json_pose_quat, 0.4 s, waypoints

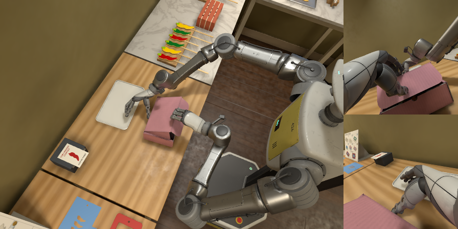R 737 36 60, -20 64 -74, 95 30 0, 94, tips 10 2 136, 25 112 135, 7 112 136, -11 113 131. L 532 5 155, 57 -24 -78, -81 -7 -58, 43, tips 13 -17 135, 25 -81 135, 6 -71 130, -12 -81 131. Base. Camera 469 557 1145, 9 -48 -87, -92 -37 11
{"right": {"position": [0.737, 0.036, 0.060], "rotation": [0.287, -0.550, -0.755, -0.212], "gripper": 0.094, "thumb": [0.010, 0.002, 0.136], "index": [0.025, 0.112, 0.135], "middle": [0.007, 0.112, 0.136], "ring": [-0.011, 0.113, 0.131]}, "left": {"position": [0.532, 0.005, 0.155], "rotation": [0.126, -0.663, 0.671, -0.306], "gripper": 0.043, "thumb": [0.013, -0.017, 0.135], "index": [0.025, -0.081, 0.135], "middle": [0.006, -0.071, 0.130], "ring": [-0.012, -0.081, 0.131]}, "base": [0.000, 0.000, 0.000]}

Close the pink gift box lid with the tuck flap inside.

{"right": {"position": [0.734, 0.038, 0.058], "rotation": [0.290, -0.550, -0.754, -0.211], "gripper": 0.104, "thumb": [0.007, -0.020, 0.129]}, "left": {"position": [0.549, 0.006, 0.134], "rotation": [0.126, -0.667, 0.669, -0.304], "gripper": 0.047, "thumb": [0.014, -0.021, 0.134], "middle": [0.006, -0.088, 0.137], "ring": [-0.012, -0.081, 0.132]}}
